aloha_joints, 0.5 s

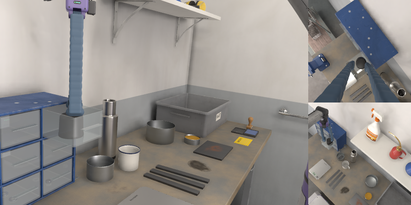R joints -21 37 75 0 67 155, 772 290 306, 0 0 -100, 73 -68 0, 57. Torso joints 299. Camera 175 883 513, 47 -85 -22, -86 -50 8
[-0.374, 0.653, 1.314, -0.002, 1.174, 2.698, 0.30, 0.299]

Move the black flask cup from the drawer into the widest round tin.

[-0.374, 0.660, 1.326, -0.002, 1.157, 2.699, 0.36, 0.299]
